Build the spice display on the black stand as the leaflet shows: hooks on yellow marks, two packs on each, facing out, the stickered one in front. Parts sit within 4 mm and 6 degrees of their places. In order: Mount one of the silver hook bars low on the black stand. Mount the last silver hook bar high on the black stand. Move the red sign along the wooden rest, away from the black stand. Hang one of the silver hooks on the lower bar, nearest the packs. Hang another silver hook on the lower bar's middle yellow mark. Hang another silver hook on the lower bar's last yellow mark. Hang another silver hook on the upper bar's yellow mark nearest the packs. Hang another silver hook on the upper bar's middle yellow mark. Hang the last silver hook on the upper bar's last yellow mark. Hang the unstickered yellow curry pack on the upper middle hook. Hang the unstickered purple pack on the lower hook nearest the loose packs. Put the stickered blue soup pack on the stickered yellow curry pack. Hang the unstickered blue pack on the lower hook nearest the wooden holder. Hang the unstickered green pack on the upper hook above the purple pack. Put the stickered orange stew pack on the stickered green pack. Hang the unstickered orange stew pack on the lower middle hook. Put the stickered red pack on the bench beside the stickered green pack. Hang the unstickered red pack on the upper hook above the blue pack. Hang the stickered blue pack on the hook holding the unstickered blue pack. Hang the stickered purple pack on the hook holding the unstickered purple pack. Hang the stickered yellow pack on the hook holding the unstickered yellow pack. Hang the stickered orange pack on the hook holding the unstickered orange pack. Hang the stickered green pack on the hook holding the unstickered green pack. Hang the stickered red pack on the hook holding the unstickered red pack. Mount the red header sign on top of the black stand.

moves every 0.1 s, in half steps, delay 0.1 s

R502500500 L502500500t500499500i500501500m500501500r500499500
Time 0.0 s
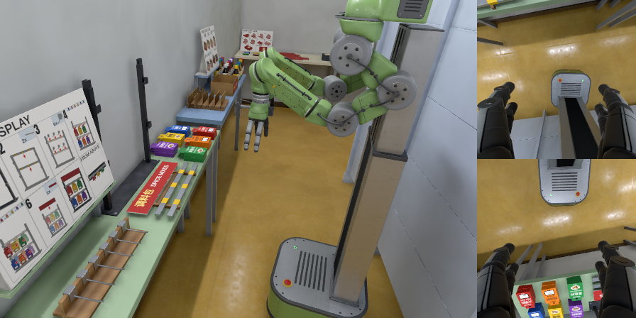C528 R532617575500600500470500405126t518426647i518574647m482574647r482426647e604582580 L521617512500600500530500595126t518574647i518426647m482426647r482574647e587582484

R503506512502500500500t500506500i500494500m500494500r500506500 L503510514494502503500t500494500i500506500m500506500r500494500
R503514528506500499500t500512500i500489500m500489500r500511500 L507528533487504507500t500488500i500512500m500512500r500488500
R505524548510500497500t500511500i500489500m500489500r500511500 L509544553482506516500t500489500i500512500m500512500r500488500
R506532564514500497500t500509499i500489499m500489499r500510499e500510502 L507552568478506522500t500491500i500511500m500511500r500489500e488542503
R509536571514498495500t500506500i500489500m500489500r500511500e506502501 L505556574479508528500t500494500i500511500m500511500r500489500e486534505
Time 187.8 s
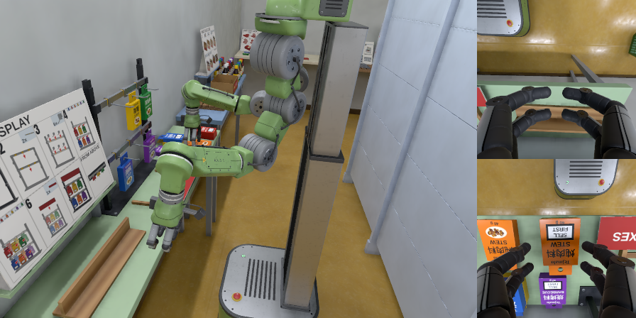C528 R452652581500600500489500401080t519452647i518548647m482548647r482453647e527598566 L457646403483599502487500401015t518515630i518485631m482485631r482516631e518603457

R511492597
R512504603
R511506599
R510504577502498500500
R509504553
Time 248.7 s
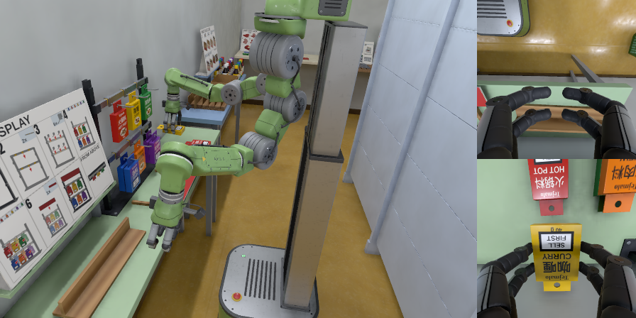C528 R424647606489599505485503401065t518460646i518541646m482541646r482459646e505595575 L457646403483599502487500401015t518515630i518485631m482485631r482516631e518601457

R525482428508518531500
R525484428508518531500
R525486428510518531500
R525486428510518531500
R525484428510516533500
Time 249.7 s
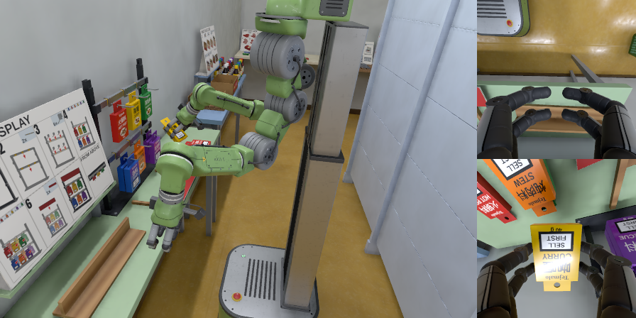C528 R434635567440574532455502411065t518460646i518541646m482541646r482459646e546604566 L457646403483599502487500401015t518515630i518485631m482485631r482516631e518601457

R514454425511494537500
R511448428509488535500
R509444430510486533500
R507444432510484533500
R505444433510482533500
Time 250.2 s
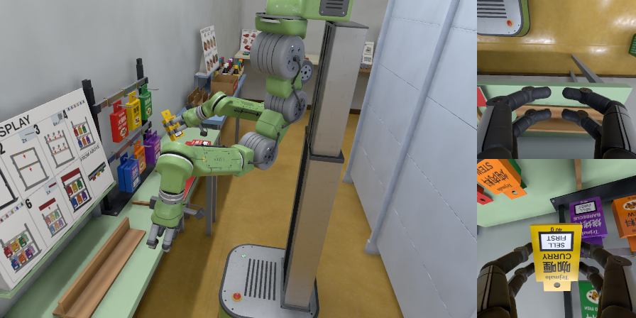C528 R437621548418548532462497408065t518460646i518541646m482541646r482459646e550605572 L457646403483599502487500401015t518515630i518485631m482485631r482516631e518601457

R504442435510482533500
R504442437510482533500
R504442437510482533500
R501442433510482533500
R497446430510484531500
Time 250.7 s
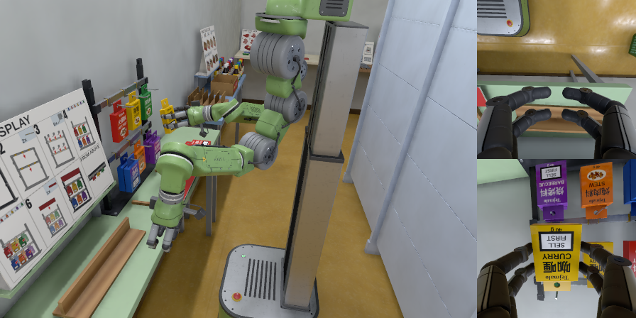C528 R437603528403515520480498402065t518460646i518541646m482541646r482459646e547606573 L457646403483599502487500401015t518515630i518485631m482485631r482516631e518601457

R480454426509486525500
R466468428506490517500
R464482442503494510500
R471492463501496504500
R486498484
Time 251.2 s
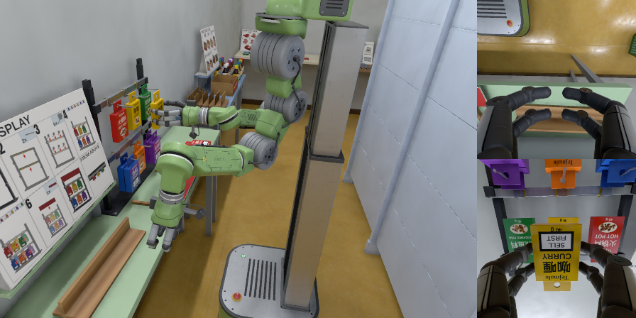C528 R429595511401501513487500401065t518460646i518541646m482541646r482459646e538608563 L457646403483599502487500401015t518515630i518485631m482485631r482516631e518601457

hold
hold
R503498504
hold
hold
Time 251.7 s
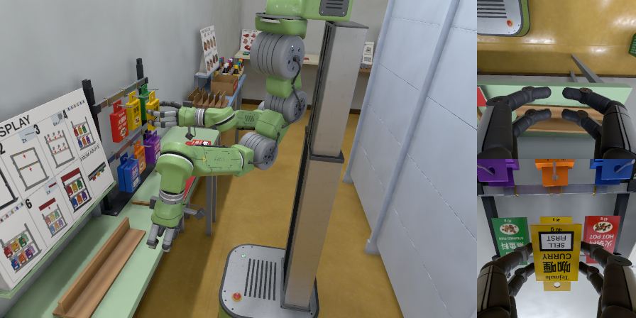C528 R429595510401501512488500401065t518460646i518541646m482541646r482459646e538608562 L457646403483599502487500401015t518515630i518485631m482485631r482516631e518601457

R490502501500502500500
R478506503
R469508506502502498500
R465506509
R465502507500500500500
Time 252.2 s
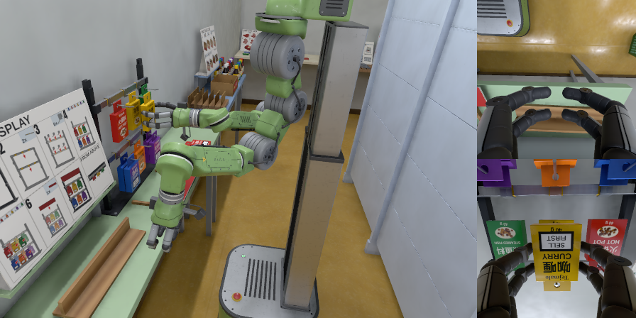C528 R422597511401501514486501401065t518460646i518541646m482541646r482459646e535608559 L457646403483599502487500401015t518515630i518485631m482485631r482516631e518601457

R471500506
R478498505
R488498504
R496502503
R501504504
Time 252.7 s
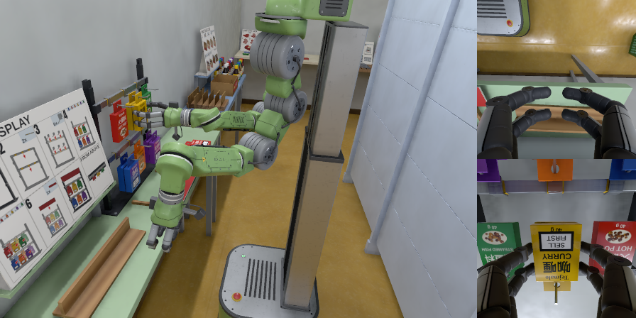C528 R416597512401501513487501401065t518460646i518541646m482541646r482459646e532608557 L457646403483599502487500401015t518515630i518485631m482485631r482516631e518601457

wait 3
R502500502
hold
R504500503
hold
hold
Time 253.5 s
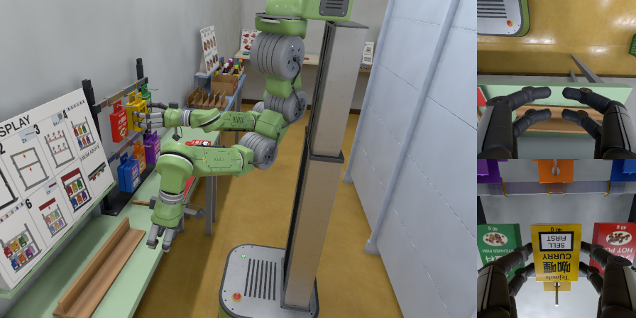C528 R417598512401501513487501401065t518460646i518541646m482541646r482459646e533608558 L457646403483599502487500401015t518515630i518485631m482485631r482516631e518601457

hold
Rt500507499i500490499m500490499r500510499
Rt501500500i500499500m500500501r500501500
Rt500499500i500501500m500501500r500499500
Rt500499500i500501500m500501500r500499500
Rt500498500i500501500m500501500r500498500
Rt500498500i500502500m500502500r500498500
Rt500493500i500506500m500506500r500493500
Rt500495500i500505500m500505500r500495500
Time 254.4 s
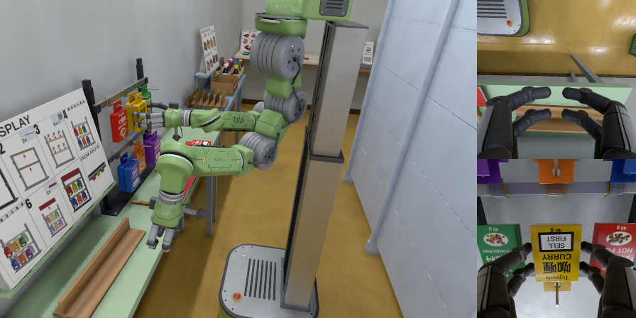C528 R417598512401501513487501401075t519455646i518546646m482545647r482455646e533608558 L457646403483599502487500401015t518515630i518485631m482485631r482516631e518601457

Ri500503500
Rm500501500
R514498500
R538498499
R564500508
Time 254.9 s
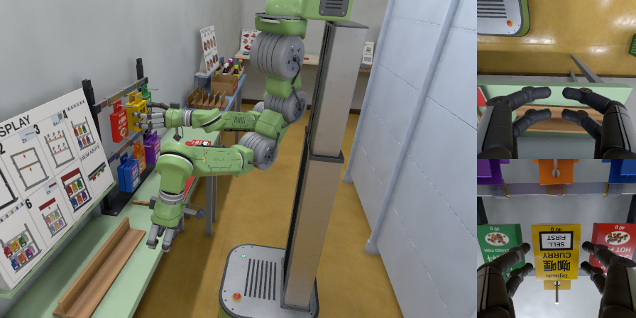C528 R420598512401501513487501401081t519452646i518548646m482548647r482452646e534608559 L457646403483599502487500401015t518515630i518485631m482485631r482516631e518601457

R582502523497502496500
R574508545494506489500
R547520566491514479500
R522530578490518471500
R508532578490518467500
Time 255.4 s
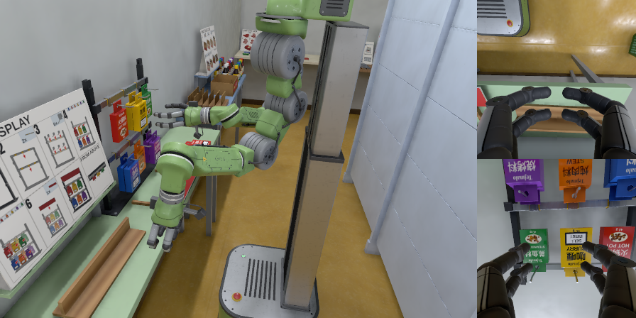C528 R435603527404519522478498403081t519452646i518548646m482548647r482452646e544607569 L457646403483599502487500401015t518515630i518485631m482485631r482516631e518601457

R504532576490520467500
R502532576488520467500
R502530576488518467500
R502530576488518467500
R504530574488518467500
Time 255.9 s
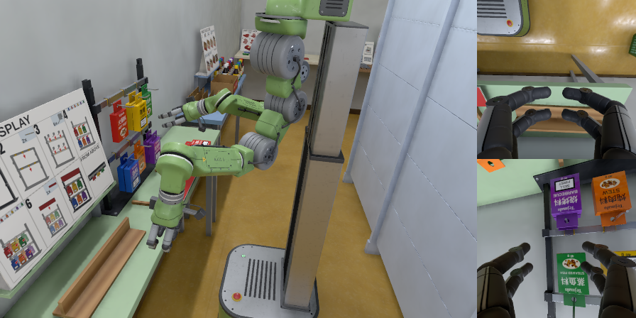C528 R435612545417546531463496407081t519452646i518548646m482548647r482452646e546604569 L457646403483599502487500401015t518515630i518485631m482485631r482516631e518601457

R503532572489516465500
R505536566489512463500t500501500i500499500m500499500r500501500
R508538559489508463500
R511538551489502463500
R512538543489498463500e474498487 Le500498500
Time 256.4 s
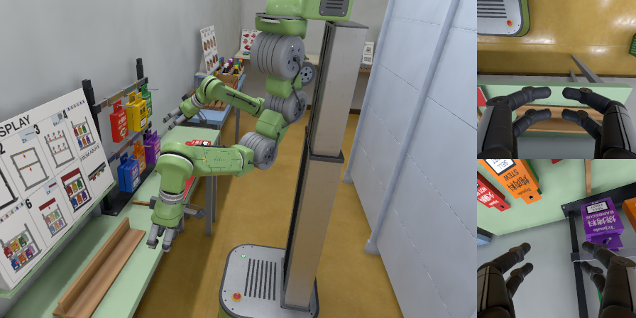C528 R437623562440573532455501411080t519452646i518548646m482548647r482452646e544602565 L457646403483599502487500401015t518515630i518485631m482485631r482516631e518601457

R512538531489492463500
R515540522489488465500
R516540516488486467500
R518538512488484467500
R517538508488482467500
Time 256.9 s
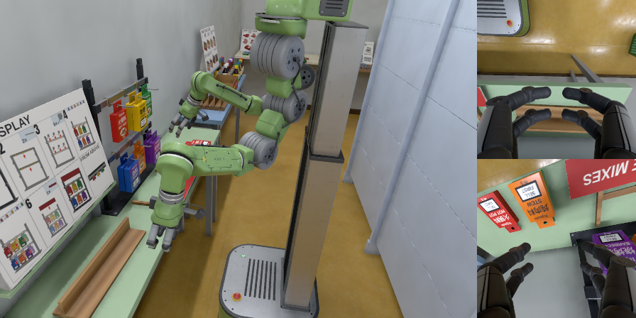C528 R442635567466593516468504405080t519452646i518548646m482548647r482452646e537601564 L457646403483599502487500401015t518515630i518485631m482485631r482516631e518601457

R517538508488482467500
R517540508488482467500
R517540508488482467500
R520542515490482469500
R528546529490484473500
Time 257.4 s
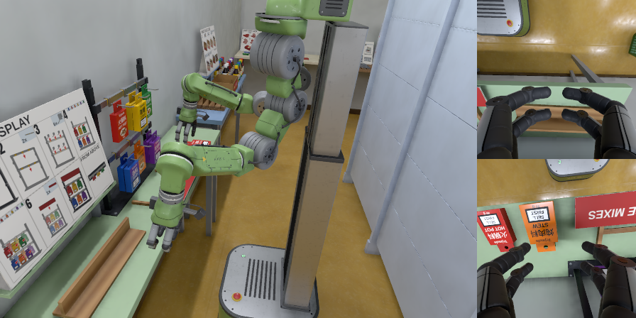C528 R446645569490599503484502401080t519452646i518548646m482548647r482452646e528598564 L457646403483599502487500401015t518515630i518485631m482485631r482516631e518601457

R531542536493488479500
R531532534
R522518525499498496500
R512506513500500500500
hold
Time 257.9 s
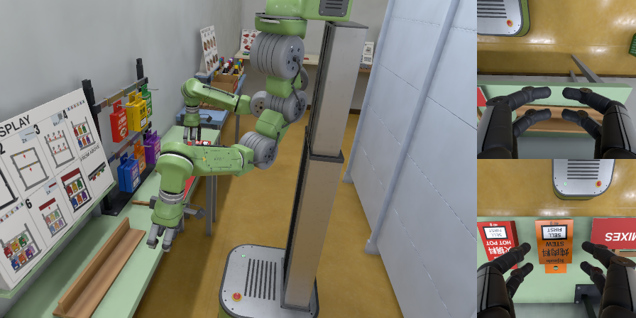C528 R452653576500600499489499401080t519452646i518548646m482548647r482452646e528599565 L457646403483599502487500401015t518515630i518485631m482485631r482516631e518601457

hold
hold
hold
R498516502
R497532504
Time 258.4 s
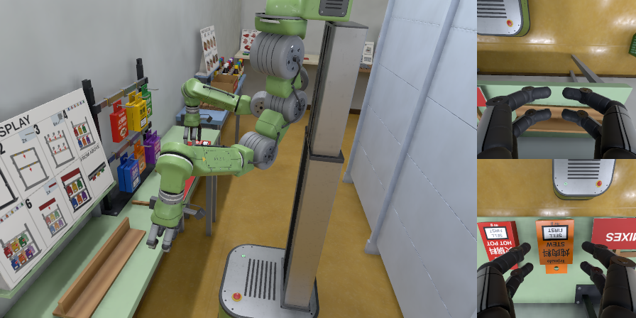C528 R452654576500600500489500401080t519452646i518548646m482548647r482452646e528600565 L457646403483599502487500401015t518515630i518485631m482485631r482516631e518601457

R496538503
R498536502
R500530500
R502522502
R504512501
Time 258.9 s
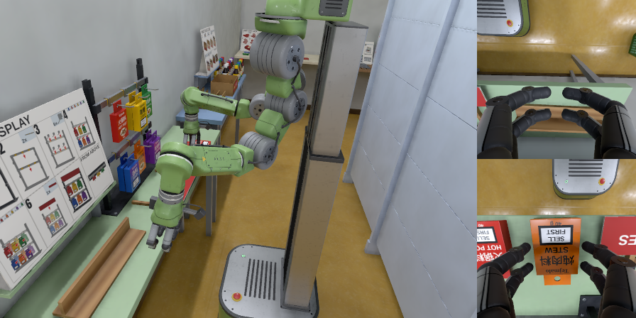C528 R451663576500600500489500401080t519452646i518548646m482548647r482452646e527602565 L457646403483599502487500401015t518515630i518485631m482485631r482516631e518601457

hold
hold
Rt500502500i500497500m500497500r500503500
Rt500508500i500494500m500492500r500506500
Rt500509500m500495500
Rt500503500i500494500m500495500r500505500
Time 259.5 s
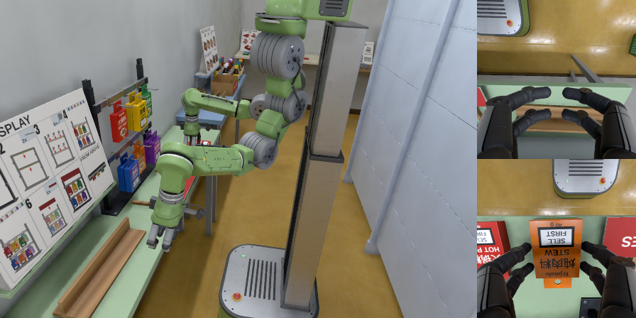C528 R451664576500600500489500401072t519457647i518544646m482544647r482456646e528603565 L457646403483599502487500401015t518515630i518485631m482485631r482516631e518601457

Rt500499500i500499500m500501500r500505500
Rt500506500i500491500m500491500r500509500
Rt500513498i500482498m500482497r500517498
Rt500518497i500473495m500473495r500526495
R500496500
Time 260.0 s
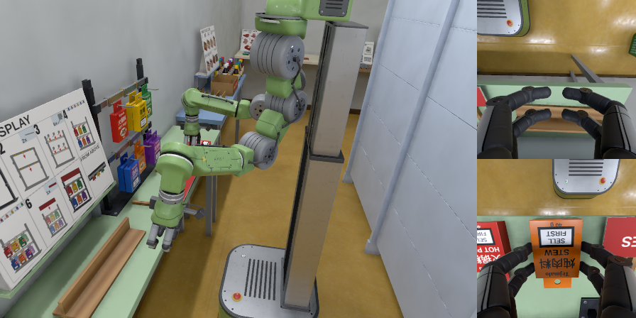C528 R451664576500600500489500401066t519460646i518541646m482541646r482459646e528603565 L457646403483599502487500401015t518515630i518485631m482485631r482516631e518601457

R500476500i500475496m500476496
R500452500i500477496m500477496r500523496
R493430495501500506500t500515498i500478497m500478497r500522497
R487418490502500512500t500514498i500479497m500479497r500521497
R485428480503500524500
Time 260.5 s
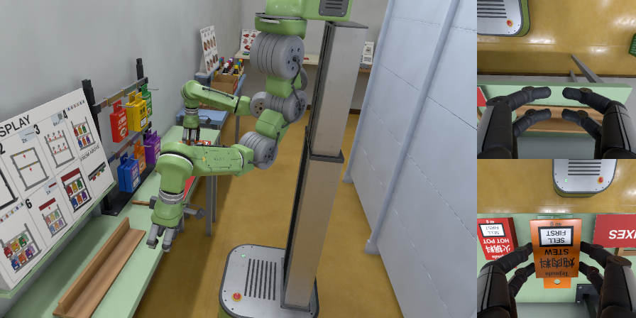C528 R450650575495600500489500401065t519460646i518541646m482541646r482460646e528599565 L457646403483599502487500401015t518515630i518485631m482485631r482516631e518601457

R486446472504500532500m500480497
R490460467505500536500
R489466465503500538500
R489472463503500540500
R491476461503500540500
